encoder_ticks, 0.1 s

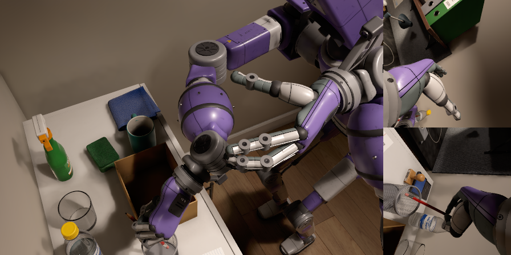R joints 123 -4 -83 66 33 -65 1, 697 134 992, 69 -40 -60, 50 86 0, 0, tips 18 36 106, 19 53 107, 7 45 65, -10 42 57. L joints 125 48 -34 122 39 -98 142, 539 204 1340, 85 -53 1, -53 -84 13, 96, tips 15 12 123, 21 -106 124, 4 -106 125, -13 -107 122. Torso joints 326. Camera 723 452 1690, -27 -56 -78, -90 44 0
3448,2004,1100,2804,2421,1310,2065,0,18,36,106,19,53,107,7,45,65,-10,42,57,3472,2593,1658,3439,2489,938,3665,96,15,12,123,21,-106,124,4,-106,125,-13,-107,122,326

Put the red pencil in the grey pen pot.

3425,2012,1047,2820,2396,1335,2122,0,19,40,104,20,49,105,7,45,65,-10,42,57,3475,2591,1658,3437,2490,937,3664,96,15,12,123,21,-106,124,4,-106,125,-13,-107,122,325
